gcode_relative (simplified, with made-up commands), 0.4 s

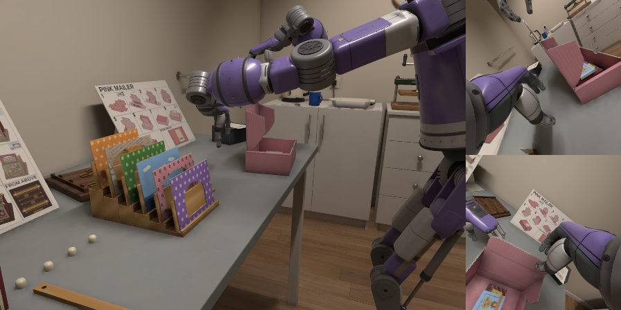R 533 29 1095, 14 1 -99, 99 6 14, 25, tips 15 27 125, 21 67 126, 4 67 125, -13 68 121. L 586 199 918, 3 -26 -97, -13 96 -26, 65, tips 15 -7 124, 21 -87 126, 4 -87 125, -13 -88 121. Base. Camera 169 1139 1146, 36 -89 -27, -93 -38 0

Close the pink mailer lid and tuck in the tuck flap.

T1 G91 G1 X1.2 Y14.8 Z-16.2 A0.0 B0.0 C1.6 S22.6
T1 M100 (thumb) -0.2 1.4 0.0
T1 M100 (index) 0.0 -0.9 0.0
T1 M100 (middle) 0.0 -0.9 1.0
T1 M100 (ring) 0.0 -2.4 0.0
T2 G91 G1 X0.0 Y0.0 Z0.0 A0.0 B0.0 C0.0 S65.4
